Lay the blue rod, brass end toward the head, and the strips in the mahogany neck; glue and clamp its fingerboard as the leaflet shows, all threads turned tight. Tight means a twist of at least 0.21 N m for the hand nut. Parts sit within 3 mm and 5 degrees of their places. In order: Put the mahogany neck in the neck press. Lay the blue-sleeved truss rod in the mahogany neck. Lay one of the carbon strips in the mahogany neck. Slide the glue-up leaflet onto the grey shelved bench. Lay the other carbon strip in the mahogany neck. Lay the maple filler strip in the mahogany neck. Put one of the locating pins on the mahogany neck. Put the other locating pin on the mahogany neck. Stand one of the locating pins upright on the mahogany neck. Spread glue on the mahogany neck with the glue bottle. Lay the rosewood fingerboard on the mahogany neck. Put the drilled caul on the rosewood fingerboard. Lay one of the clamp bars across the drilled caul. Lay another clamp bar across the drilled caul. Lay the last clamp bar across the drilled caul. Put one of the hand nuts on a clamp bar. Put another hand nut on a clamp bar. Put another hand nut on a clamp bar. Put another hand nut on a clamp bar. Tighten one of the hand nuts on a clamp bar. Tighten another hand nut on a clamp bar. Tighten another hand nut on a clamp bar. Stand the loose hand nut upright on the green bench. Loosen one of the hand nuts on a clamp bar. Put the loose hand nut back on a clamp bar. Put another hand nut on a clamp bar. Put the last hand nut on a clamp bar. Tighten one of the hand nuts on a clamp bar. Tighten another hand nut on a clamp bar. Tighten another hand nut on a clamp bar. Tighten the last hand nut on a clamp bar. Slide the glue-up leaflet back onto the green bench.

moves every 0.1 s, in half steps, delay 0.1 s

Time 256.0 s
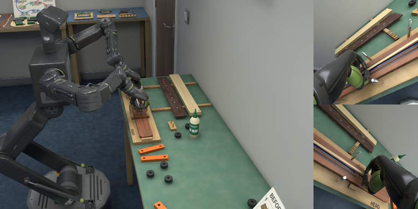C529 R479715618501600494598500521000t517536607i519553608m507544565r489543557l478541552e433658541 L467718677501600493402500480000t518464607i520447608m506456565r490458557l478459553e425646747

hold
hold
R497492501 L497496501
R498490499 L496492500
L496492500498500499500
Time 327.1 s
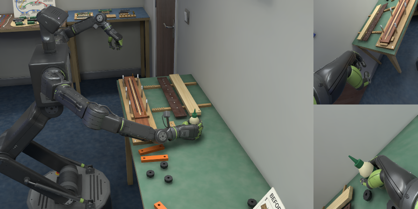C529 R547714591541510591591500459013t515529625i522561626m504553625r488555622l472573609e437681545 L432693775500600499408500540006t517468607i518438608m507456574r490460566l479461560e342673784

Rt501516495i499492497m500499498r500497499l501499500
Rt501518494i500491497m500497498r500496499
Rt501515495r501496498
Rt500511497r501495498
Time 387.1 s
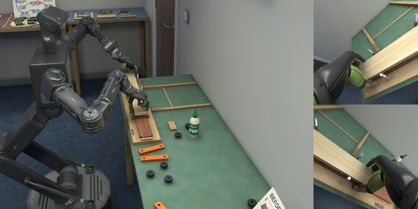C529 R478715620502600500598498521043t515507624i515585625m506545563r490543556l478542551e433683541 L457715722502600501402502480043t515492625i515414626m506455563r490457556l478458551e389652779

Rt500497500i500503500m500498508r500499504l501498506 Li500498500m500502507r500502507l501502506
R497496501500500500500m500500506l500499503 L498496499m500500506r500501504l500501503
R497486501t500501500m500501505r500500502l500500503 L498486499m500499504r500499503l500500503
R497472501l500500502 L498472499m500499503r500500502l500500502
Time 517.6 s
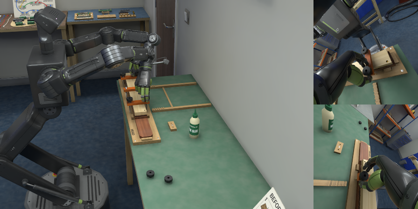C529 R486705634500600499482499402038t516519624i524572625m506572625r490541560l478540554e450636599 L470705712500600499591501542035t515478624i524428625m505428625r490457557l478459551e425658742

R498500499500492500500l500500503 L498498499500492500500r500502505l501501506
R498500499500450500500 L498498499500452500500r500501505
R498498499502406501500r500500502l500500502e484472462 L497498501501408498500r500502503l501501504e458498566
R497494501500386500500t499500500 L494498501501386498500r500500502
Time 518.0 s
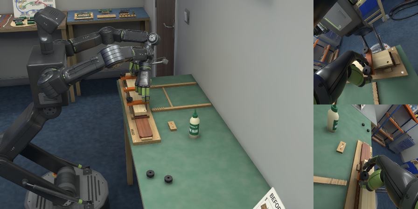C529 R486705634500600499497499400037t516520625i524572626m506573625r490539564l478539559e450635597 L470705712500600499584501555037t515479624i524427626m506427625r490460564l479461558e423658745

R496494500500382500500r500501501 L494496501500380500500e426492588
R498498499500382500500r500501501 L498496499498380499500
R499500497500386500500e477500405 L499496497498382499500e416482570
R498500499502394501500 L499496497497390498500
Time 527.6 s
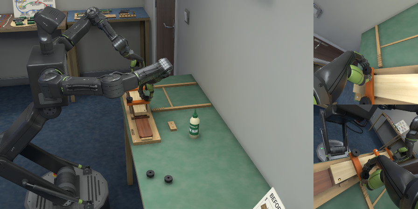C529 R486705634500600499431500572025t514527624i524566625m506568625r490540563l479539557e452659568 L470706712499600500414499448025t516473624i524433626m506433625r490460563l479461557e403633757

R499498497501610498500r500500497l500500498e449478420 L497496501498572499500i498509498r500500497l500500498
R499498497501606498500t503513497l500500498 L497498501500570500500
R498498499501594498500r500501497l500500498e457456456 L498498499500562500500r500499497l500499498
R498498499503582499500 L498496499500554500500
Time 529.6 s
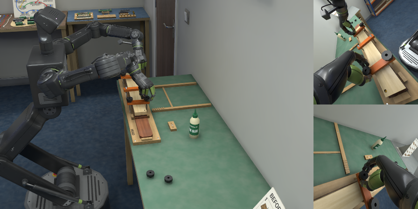C529 R486705634501600498583499444031t514523624i524569625m506568624r490543556l478541551e448639575 L470705712500600499484501599030t517476624i524431626m506431625r490458556l478458551e402656768

Lt499501500i500499500r500501502l500501503
Lt498501500r500502506
R498498499500490500500 Lr500501505l501502506
R498498499500474500500 Lt498501500
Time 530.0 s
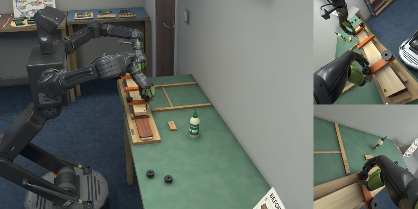C529 R486705634500600499583499444033t515523624i524570625m506570625r490543556l478541551e448639575 L470705712500600499484501599033t517477624i524429626m506429625r490459558l478459553e402656768

R498498499500474500500 Lr500500502l500500503
Lr500500502l500500502
Lr500500502
Lr500500502
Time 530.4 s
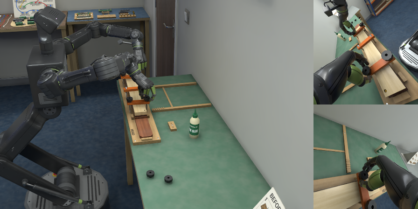C529 R486705634500600499590499456033t515523624i524570625m506570625r490543556l478541551e447639571 L470705712500600499484501599034t515478624i524429626m506429625r490459563l478460558e402656768

Rt500501500i500501500r500499502l500499502 Lt500499500i500502500r500500503l501500501
Rt500512500i500490500m500489500r500497511l501498509 Lt500488500i500512500m501511500
Rr500497510l501498508
Rt500501500i500495501m500499500 Lt500496500i499507499m500507500
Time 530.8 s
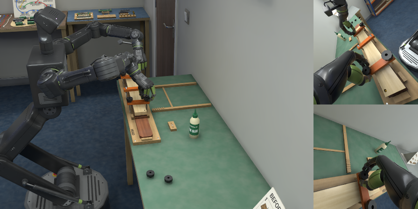C529 R486705634500600499590499456026t515525625i524566625m506566626r490541562l479539557e447639571 L470705712500600499484501599026t515474625i525434626m507432626r490459566l479461559e402656768

Rt501510497i499500499m500499498r500500501 Lt501492497m499503497
Rt502522492i498495497m499494496r500500497l500500498 Lt502480493i498509496m499508495r500500497l500500498
Rt503532488i498490495m499489494 Lt503470489i498514495m499513494
R499498497500510500500t503529489i498489496m499489495r500500497l501500497e501494510 L498496499500512500500t503470489i498515495m500514495r500500497l501500497
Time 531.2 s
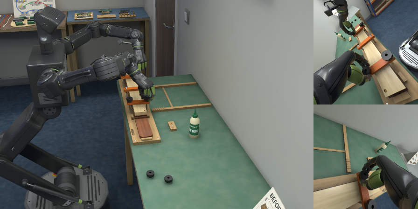C529 R486705634500600499590500456024t515526624i524567625m506565625r490540564l479539558e447639571 L470705712500600499484501599024t515473624i524435626m506433625r490459564l479461558e402656768

R501498498500526500500t504530489i498486496m500488495r500500497l501501497e506492525 L498496499500528500500i497516495r500500497
R501496498500538500500t504529490m500488496 L498496499500536500500m500515494l501499498
R499496497500540500500t506529490r500500497l500500498 L498496499502540501500r500500497l500500498
R499498497501542498500r500500497l500500498 L498496499503540499500t501471489l500500498
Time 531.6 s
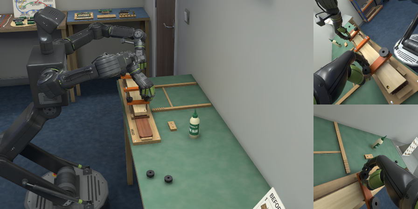C529 R486705634499600499580500440023t511527624i524565625m506565624r490540561l479540555e448638576 L470705712499600499504501600023t517472624i524435626m506433625r490460561l479460555e405658765

R498498496500542500500 L497498498501540498500m500514494r500499497l500500498
R498498496500542500500t509530489r500501498l500501498 L497498498500540500500
R498498496500542500500e507500533 L496496500502540501500t497471489i498517494m500513495r500499498l500499498e533498466
R498498496500532500500 L498496499500530500500
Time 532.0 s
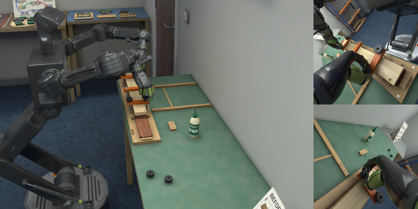C529 R486705634500600500559500419023t511528624i524565625m506565625r490541558l479540553e450639582 L470705712500600499533501594021t520471624i524436626m505434625r490459558l479460553e411659760

Rt511530489m500487495r499501499l500501499 L499496497500514500500t494472489r499499498
hold
R498498496500502500500 Lt493473489l500499499
Rt511530489r500501499
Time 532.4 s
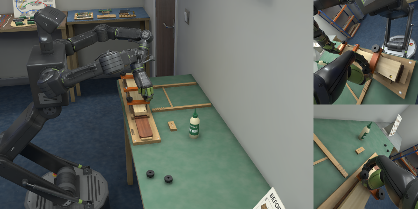C529 R486705634500600499550500414023t512527624i525565625m507565625r490542557l478542552e451639585 L470705712499600499542501591021t520471624i524436626m505434625r490458556l478459552e414659757

hold
Lt492472489i498515495r500499499
Rt512530489i497487496r500501499
hold
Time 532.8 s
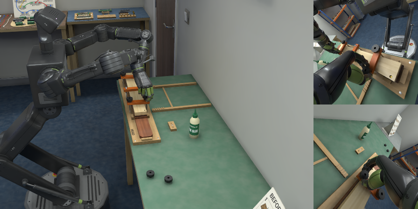C529 R486705634500600499550499414023t512527624i525565625m507565625r490542556l478542551e451639585 L470705712499600499542501591021t519471624i525437625m505434625r490457556l478458551e414659757

hold
R498498496500520500500e497488519 L499496497501520498500
R499498494500540500500e499486535 L500496496501540498500
R500498496500548500500e502492539 L500498496500548500500t493473489i497513496m501515494
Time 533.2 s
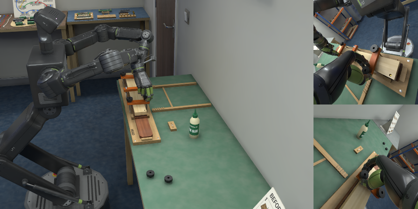C529 R486705634500600499542499409023t515527624i525565625m507565625r490543556l478542551e450638587 L470705713500600499550501586021t518471624i525437625m505433625r490457556l478458551e415659756

R498498496500546500500e498490537 L499498494500546500500
R498498496500530500500 L499496494500530500500
hold
hold
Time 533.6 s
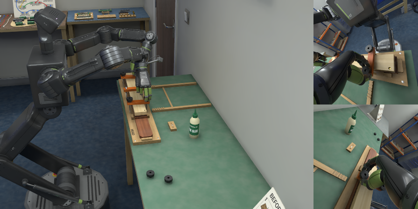C529 R486705634499600499518500402023t515527624i525565625m507565625r490543556l478542551e450636593 L470705713500600499570501571021t518471624i525437626m506433625r490457556l478458551e420659750

hold
Lt492472489
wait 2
R499498494500520500500 L499498494501522498500
R499498494500538500500e503506521 L499498494501540498500
R498498496500546500500e499496532 L500498493502548501500
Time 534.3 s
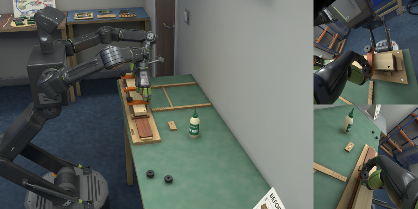C529 R486705634499600500509500400023t514527624i525565625m507565625r490543556l478542551e450636594 L470705713500600499577501564021t517471624i525438626m506433625r490457556l478458551e421659749

R496498495498544499500t512531488 L500498493502546501500t491472488i497512495m500514494e525492457
R496498495498528499500 L498498492500530500500
R496498495500512500500
L497496493
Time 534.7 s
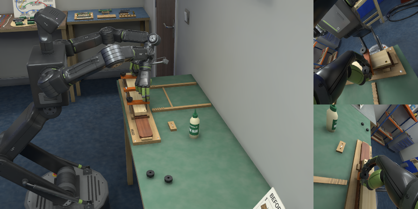C529 R486705634500600499486499401023t514527624i525565625m507566625r490543556l478542551e450636599 L470705713499600499590501544021t519471624i524437625m506433625r490457556l478458551e425658742

Lt488472489
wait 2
Rt506516496i498493498m499493497 Lt495486496i499506498m500507497
Rt499500500i500499500m500499500 Lt500500499i500499500m500501500
Rt500498500i500502500m500502500 Lt500502500i500498500m500498500
Rt501497500i500505500m500505500 Lt498504500i500496500m500496500
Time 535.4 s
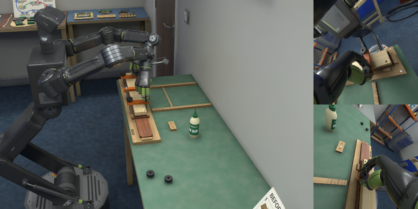C529 R486705634500600499485499401026t513525625i525565625m507566625r490543556l478542551e450636599 L470705712499600499590501543024t521473624i525435625m506433625r490457556l478458551e425658742

Rt502495499i500508500m500508500r500499502l500499501 Lt496507500i500492500m500492500r500501502l500501501
Ri499506500m500505500r500498506l500498504 Lt495506500i499492500m500495500r500502506l501503503
Rr500498506l500499503 Lt495504500i499495500m500498500r500501504l500501504
Rt501500500r500497504l501499505 Lt497501500r500502504l500501503
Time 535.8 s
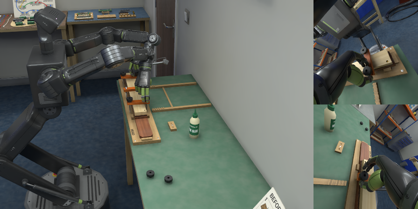C529 R486705634500600499485499401038t515520624i524573625m507573625r490541560l478540554e450636599 L470705712499600499591501542038t517480624i524427625m506426625r490459559l478460553e425658742

Rt500501500r500500504l501499504 Lt499499500r500501505l500499504
Rl501499504 Ll501501504
Rr500501503l500500502 Lr500499503l501501504
Lr500500502
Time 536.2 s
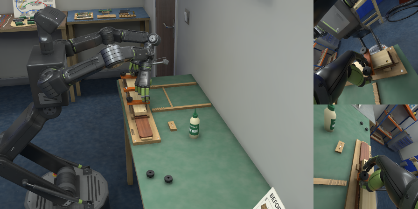C529 R486705634500600499485499401038t515520624i524573625m507573625r490540564l479539559e450636599 L470705712499600499591501542038t515480624i523427625m506427625r490460565l478461558e425658742

Rl500500501 Lr500500501
R498492499 L498492499
R498480499 L498482499e501482491
R497466498501492498500m499501500 L495466497500492500500e495472497
R494454498501478498500e484468492 L492452497500476500500
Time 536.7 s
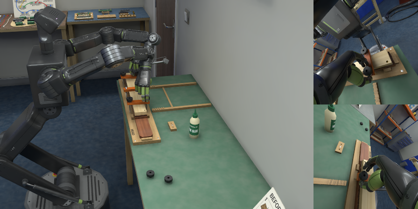C529 R486703634500600499485499401038t515520624i524573625m507573625r490540566l479539560e450636599 L470704712499600499591501542038t515479624i523427625m506427625r490460566l479461559e425656742

R489458498500456500500 L488458497500454500500
R488476497500432500500 L485478498501430498500
R486494496500416500500 L482494498501414498500e443492575
R484498495500410500500 L481498497500408500500e432490578
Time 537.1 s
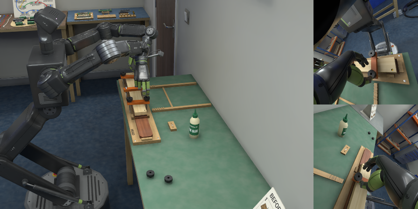C529 R484696633500600500517500401038t515520624i524573625m506573625r490540566l479539560e446629593 L468696711500600500572500569038t515479624i523427625m506427625r490460566l479461559e419652749

R483498497500410500500 L482498495498406499500e427492575
R483498497500410500500 L482498495498406499500e421490569
R484498495500410500500 L482498495498406499500e418484559
R484498495500412500500 L482498495498408499500e420482549
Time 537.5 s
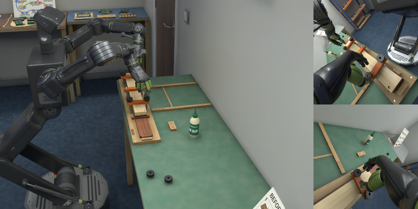C529 R481696633500600499575499434038t515520624i524573625m506573625r490540566l479539560e442626579 L464696711499600500511500599038t515479624i523427625m506427625r490460566l479461559e403650765

R484498495500412500500 L482498495498408499500e425476536
R486500496500412500500e470530413 L483498494498410499500e435466525
R486498496500416500500e470534420 L484496495500414500500e446452506
R486498496502424501500e474538429 L486496496500422500500e459440490
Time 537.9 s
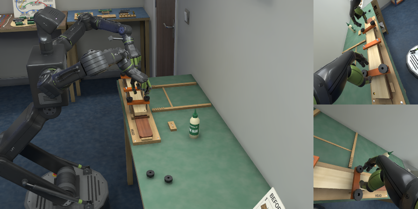C529 R479697632500600498600500494038t515520624i524573625m506573625r490540566l479539560e437630560 L461697710499600500446500584038t515479624i523427625m506427625r490460566l479461559e387644772

R489498495502430501500e476538440 L486496496501428498500e470436481
R490500496500432500500e479536451 L486498496500430500500e482442477
R489500498500432500500e483536459 L488498497500430500500e497466482
R489498498500432500500e486536465 L488498497500428500500e512490489
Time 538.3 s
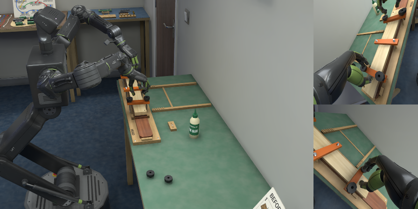C529 R476697632500600499588501547038t515520624i524573625m506573625r490540566l479539560e431638547 L458697709499600500410500543038t515479624i523427625m506427625r490460566l479461559e381631769

R489498498500426500500e494542472 L488498497500422500500e529502488
R487498499500420500500e506558480 L487498499500416500500e541486472
R486498496500414500500e517562492 L488498497500412500500e548462450
R484500495500410500500e523546505 L486498496500408500500e553450432
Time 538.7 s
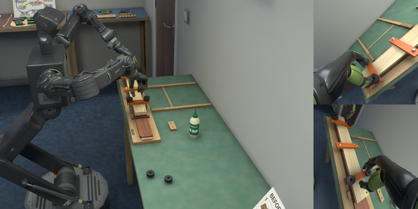C529 R474697632500600499550501586038t515520624i524573625m506573625r490540566l479539560e431648542 L455697709499600500401499487038t515479624i523427625m506427625r490460566l479461559e386629766

R486500496500408500500e529528521 L484498495500406500500e555452421
R484498499500408500500e536518532 L483498497500406500500e554460418
R484498499500408500500e542514543 L484498499502406501500e552472422
R486498500500408500500e543510551 L484498499502406501500e547482426
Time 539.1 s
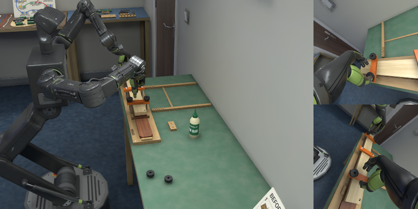C529 R471697631500600499485501599038t515520624i524573625m506573625r490540566l479539560e437655545 L453697708500600499431500427038t515479624i523427625m506427625r490460566l479461559e397620750

R486498500500408500500e544506558 L483500497499408502500e542490434
R486498500500408500500e541502562 L483500497499410502500
R484498499498410499500e539500565 L485498498499418502500e528496452
R484498499498410499500e534492566 L487500499500432500500e519498462
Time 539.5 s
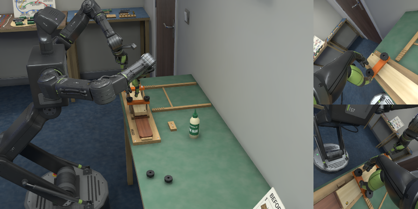C529 R468696630500600500426500567038t515520624i524573625m506573625r490540566l479539560e446657557 L450697708500600500493500400038t515479624i523427625m506427625r490460566l479461559e406617737

R485498498498410499500e529490566 L490510501500458500500e516504479
R487498499498410499500e526494564 L494518501499482502500
R488500500498422499500e517488551 L497514501
R488502500498436499500e508472540 L497504501500500500500
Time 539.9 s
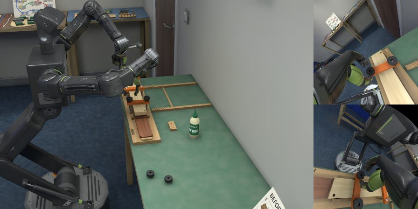C529 R465696630500600501400500506038t515520624i524573625m506573625r490540566l479539560e451655570 L448699708499600500527500404038t515479624i523427625m506427625r490460566l479461559e409617731

R491508499498460499500e501472524 L497498501
R496516500498482499500e500486512
R498514499e501496506
hold
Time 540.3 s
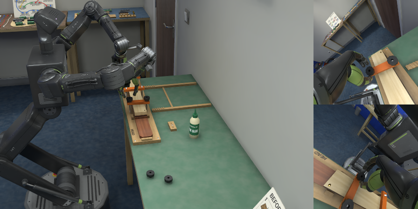C529 R464698630500600500403500474038t515520624i524573625m506573625r490540566l479539560e452651575 L448700708499600500527500404038t515479624i523427625m506427625r490460566l479461559e409618731

hold
hold
hold
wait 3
L498498503
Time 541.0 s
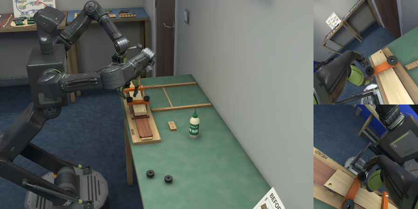C529 R464699630500600500403500474038t515520624i524573625m506573625r490540566l479539560e452651575 L448700708499600500527500404038t515479624i523427625m506427625r490460566l479461559e409618731

hold
L497498501
hold
Ri500501500 L498500499
R497506501t500504500i500499500m500498500l500500499 L499508502
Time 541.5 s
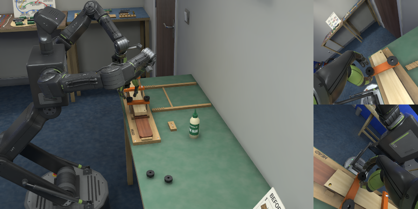C529 R464699630500600500403500474038t515520624i524573625m506573625r490540566l479539560e452651575 L448700708499600500527500404038t515479624i523427625m506427625r490460566l479461559e409618732

R496514502t500501500i500500501m500499500l501500500 L499518502497500501500
R497520501t500503500i500499500m500499500 L499522502
R497518501t500503500i500496500m500496500 L497520501t500495500i500505500m500505500
R497510501i500495500 L497510501
